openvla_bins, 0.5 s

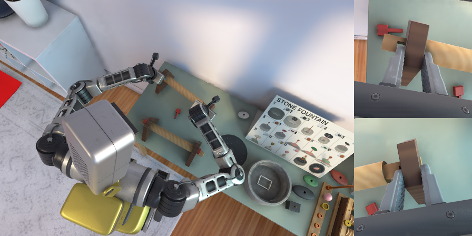R 151 -41 1088, 32 -10 94, 77 61 -20, 24. L -79 -218 1147, 35 -8 93, 77 58 -25, 24. Base. Camera 1141, 3 -35 -94

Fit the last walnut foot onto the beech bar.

121 122 130 128 128 128 31 135 134 126 128 128 128 0 128 128 128
